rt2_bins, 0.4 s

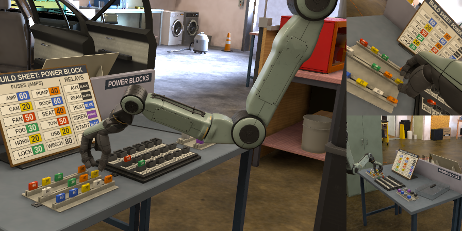R 580 302 56, 1 0 -100, 100 1 1, 24, tips 19 35 148, 31 78 150, 8 78 149, -13 48 80. Base. Camera -454 1342 613, 57 -78 -25, -80 -60 8

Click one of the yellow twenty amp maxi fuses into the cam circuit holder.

0 129 129 113 128 128 128 219 129 130 128 129 122 128 128 124 128 128 128 128 128 128 128
